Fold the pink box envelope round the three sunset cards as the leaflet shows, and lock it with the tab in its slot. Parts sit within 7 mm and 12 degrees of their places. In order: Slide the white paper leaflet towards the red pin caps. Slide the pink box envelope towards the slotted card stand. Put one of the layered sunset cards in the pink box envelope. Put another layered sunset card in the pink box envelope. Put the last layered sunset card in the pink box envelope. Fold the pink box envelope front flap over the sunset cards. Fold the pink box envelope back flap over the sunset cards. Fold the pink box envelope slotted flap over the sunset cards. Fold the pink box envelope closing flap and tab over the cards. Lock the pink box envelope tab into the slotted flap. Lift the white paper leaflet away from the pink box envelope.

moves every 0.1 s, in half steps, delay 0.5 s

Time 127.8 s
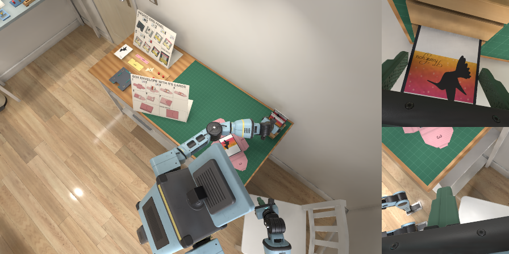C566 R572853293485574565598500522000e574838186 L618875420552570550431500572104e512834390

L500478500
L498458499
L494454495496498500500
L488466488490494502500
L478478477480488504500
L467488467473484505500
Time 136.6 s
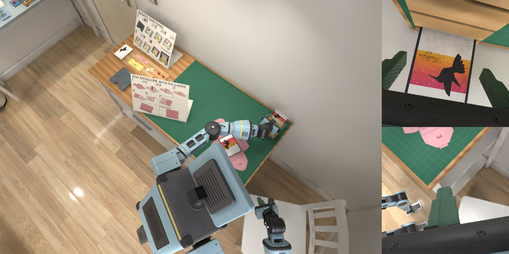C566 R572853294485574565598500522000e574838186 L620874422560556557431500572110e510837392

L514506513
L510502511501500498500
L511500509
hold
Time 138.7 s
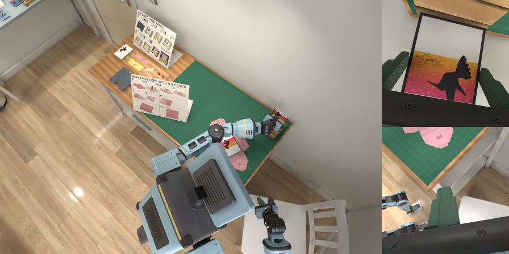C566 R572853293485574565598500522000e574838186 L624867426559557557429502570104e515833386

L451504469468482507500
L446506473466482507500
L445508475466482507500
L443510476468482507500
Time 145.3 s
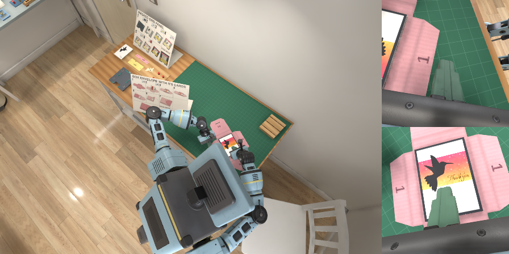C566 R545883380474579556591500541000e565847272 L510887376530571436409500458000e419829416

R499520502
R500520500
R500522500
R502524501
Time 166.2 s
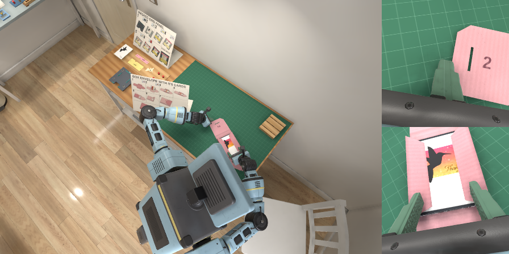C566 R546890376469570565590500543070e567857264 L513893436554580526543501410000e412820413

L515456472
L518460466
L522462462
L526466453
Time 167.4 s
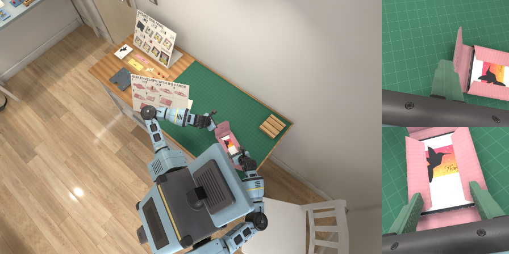C566 R546890376469570565590500543070e567857264 L523868414554580526543501409000e418826416

L491570520
L494556513
L497542505
L503522499
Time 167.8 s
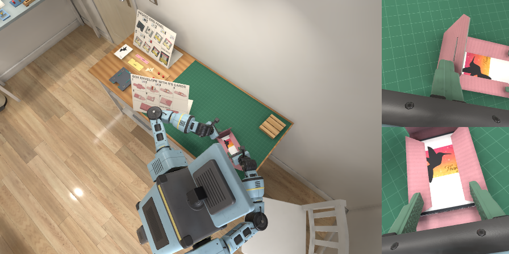C566 R546890376469570565590500543070e567857264 L524878407554580526543501410000e421831417

L505506494
L506494492
L507486490
L508482486
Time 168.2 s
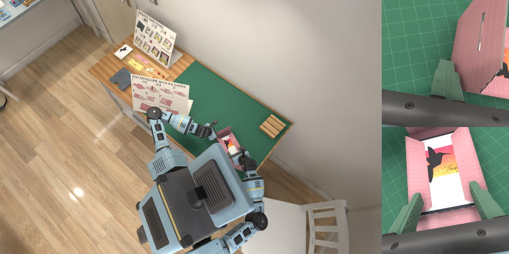C566 R546890376469570565590500543070e567857264 L522892410554580526543500410000e420832417

L511486481
L513492477
L513498477
L509504484
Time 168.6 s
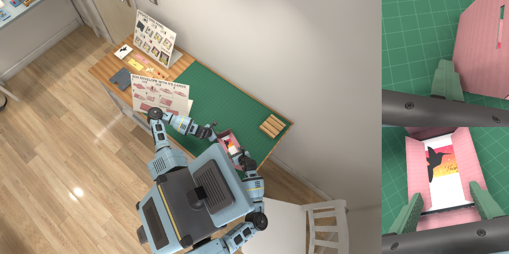C566 R546890376469570565590500543070e567857264 L523892409554580527543501410000e421833417

hold
hold
L502500501
L502498501
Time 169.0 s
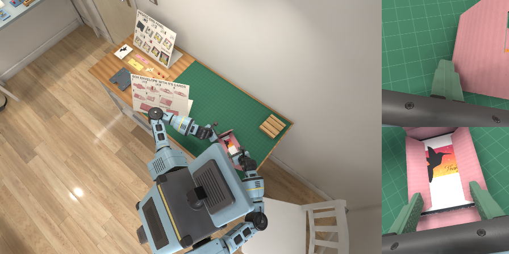C566 R546890376469570565590500543070e567857264 L524889406554580527543501410000e423835417

L500492504498502499500
L499484506496504498500
L500482504495508497500
L502486501491510496500
L504492502489512495500
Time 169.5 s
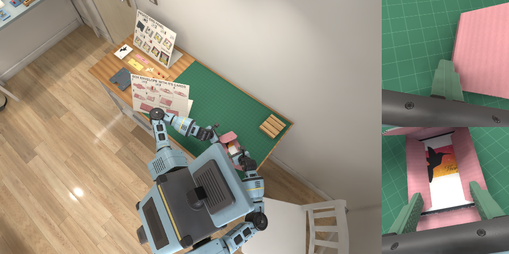C566 R546890376469570565590500543070e567857264 L525889405554580526543500410000e423836417

L504498502488512492511
L505502503483514490500
L506502501479518488523
L508500502480518486500
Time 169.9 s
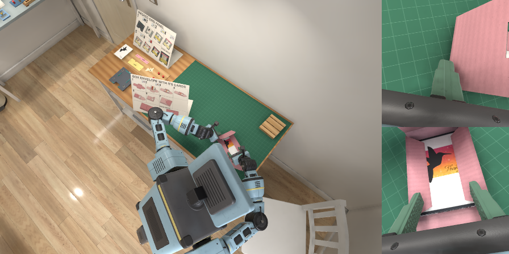C566 R546890376469570565590500543070e567857264 L525886405557580521539497408000e420831417

L512502499480518486518
L517510492480518486500
L520514489483516485509
L519514491486514487500
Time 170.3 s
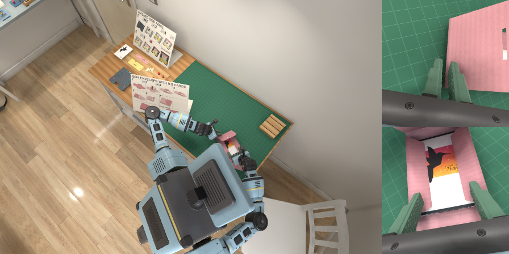C566 R546890376469570565590500543070e567857264 L526885405563577506528484405018e416825415

L515510491489510491503
L510508492499504497500
L507504490507502503500
L506500492509500504500
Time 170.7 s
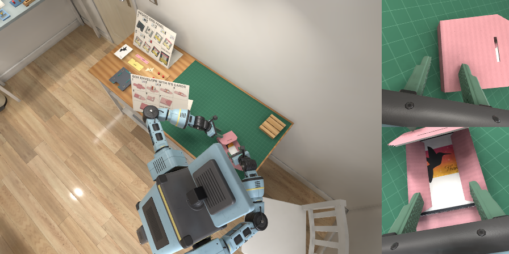C566 R546890376469570565590500543070e567857264 L529886404570569485513467406049e416825415

L505500494509500504497
L505502494511500505500
L507504494511500505496
L506504496510500507500
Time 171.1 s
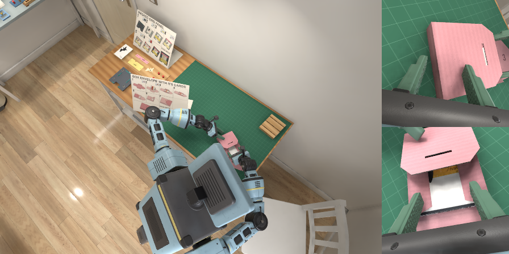C566 R546890376469570565590500543070e567857264 L531888402573565478506463407053e418828416

L505504498508500506500
L503504499505500503500
L502508501
L501514503
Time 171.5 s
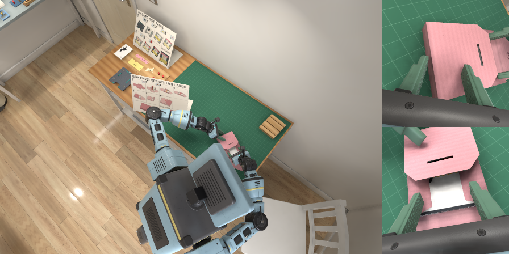C566 R546890376469570565590500543070e567857264 L532888400570569484507471405046e419831417

L501518503500500500497
hold
hold
hold
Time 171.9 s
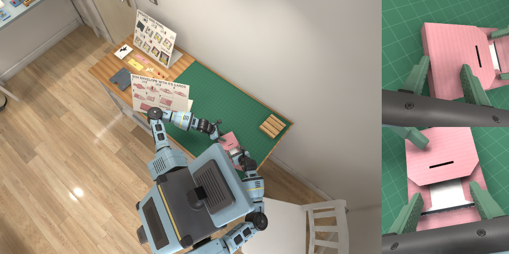C566 R546890376469570565590500543070e567857264 L533888399568572488508476403046e421833417

hold
hold
R500510500
R500500500
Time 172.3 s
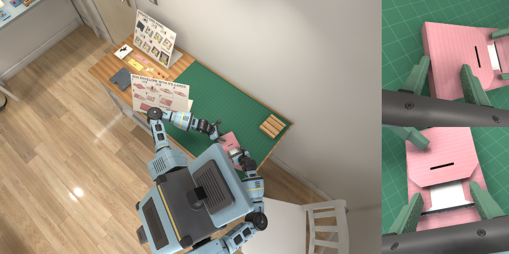C566 R546890376469570565590500543070e567857264 L533889399569571488508475403046e420832417

R499494502
R500488500
R504480495
R508472488500502500500
R512472483499512502500e520480481
R515478483497524501500
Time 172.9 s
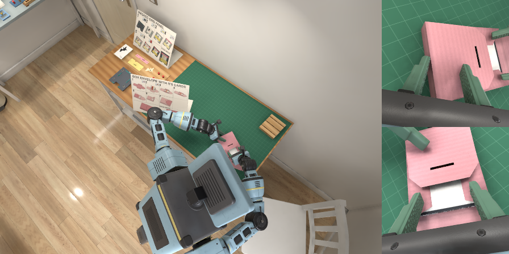C566 R546889376470571564590500543070e567856265 L533889399569571487508475403046e420832417

R517484482497530501500
R519484478497534503500
R519488473495536502500
R519490473495536502497
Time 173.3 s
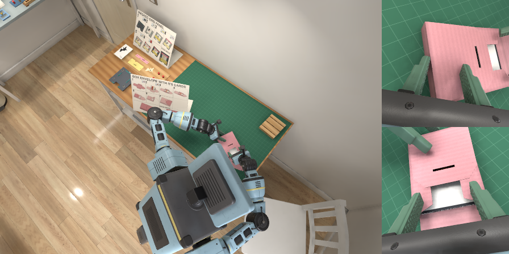C566 R547884374471571564591500541070e570853262 L533889399569571487508475403046e420832417

R519490473497536501500
R519492473497536501495
R518496475497536503500
R516498479497538503495
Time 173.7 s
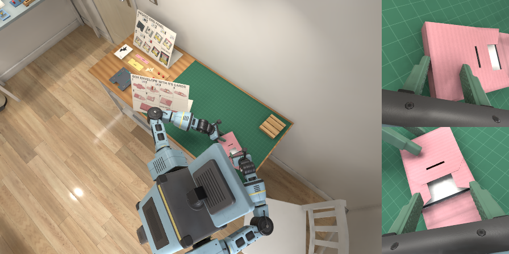C566 R551880369486572568598502518070e573850257 L533889399569571487508475403046e420832417

R514500478495536502500
R513500475496536500495
R516500474497536501500
R513502475497536503495
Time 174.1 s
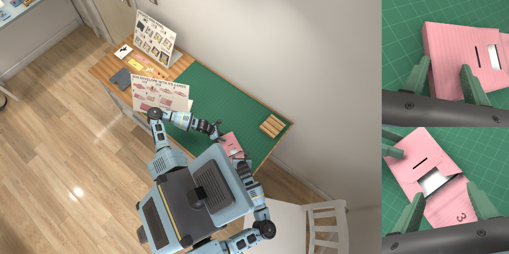C566 R555878363504574567600503490063e575850254 L533889399569571487508475403046e420832417

R514504474495536502500
R514504474496536500495
R514502474496536500500e498494510
R513502473495536502495
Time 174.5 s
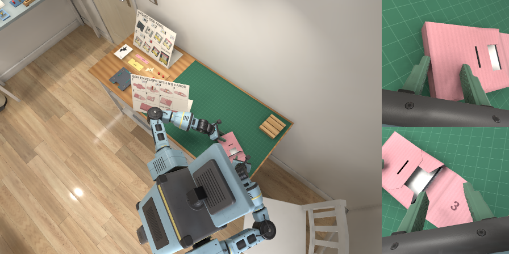C566 R558878358522576561593503463053e575850254 L533889399570571487508475403046e420832417

R513504473497536503500
R512506475497536503495e496488514
R513506477496536500500e498474519
R513508477496534500497e501468516
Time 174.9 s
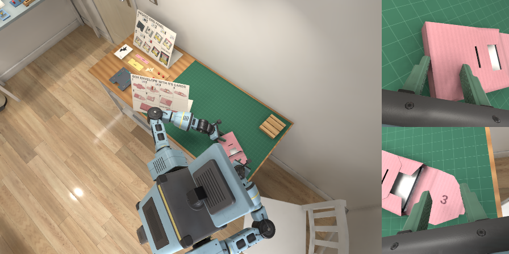C566 R561878351537578551579503439043e574850256 L533889399570571487508475403046e420832417

R513520471497528503500e506476501
R515530467497520501500e510482487
R513542471497510501500e513480482
R511548481e510490483
